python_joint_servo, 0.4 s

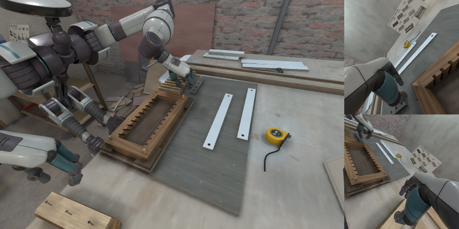R joints 129 85 -74 113 99 -69 -3, 655 -440 183, 0 0 -100, 86 51 0, 53, tips 21 21 153, 30 94 155, 6 95 155. L joints 148 43 -107 121 56 -89 74, 737 157 115, 9 35 -93, -100 -1 -9, 9, tips 21 -36 153, 23 -79 155, 9 -52 90. Torso joints 257. Base. Camera 1013 -480 525, -38 66 -65, 89 44 -8
right.servo_j([2.251, 1.488, -1.290, 1.965, 1.721, -1.208, -0.044])
right.gripper.move(0.053)
right.move_thumb(0.021, 0.021, 0.153)
right.move_index(0.030, 0.094, 0.155)
right.move_middle(0.006, 0.095, 0.155)
left.servo_j([2.577, 0.753, -1.861, 2.119, 0.971, -1.557, 1.294])
left.gripper.move(0.009)
left.move_thumb(0.021, -0.036, 0.153)
left.move_index(0.023, -0.079, 0.155)
left.move_middle(0.009, -0.052, 0.090)
torso.move(0.257)
base.move(0.000, 0.000, 0.000)

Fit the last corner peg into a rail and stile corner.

right.servo_j([2.253, 1.486, -1.289, 1.965, 1.721, -1.210, -0.043])
left.servo_j([2.597, 0.962, -1.912, 2.132, 0.935, -1.451, 1.136])
left.gripper.move(0.008)
left.move_thumb(0.021, -0.037, 0.153)
left.move_index(0.023, -0.078, 0.155)
left.move_middle(0.009, -0.054, 0.093)
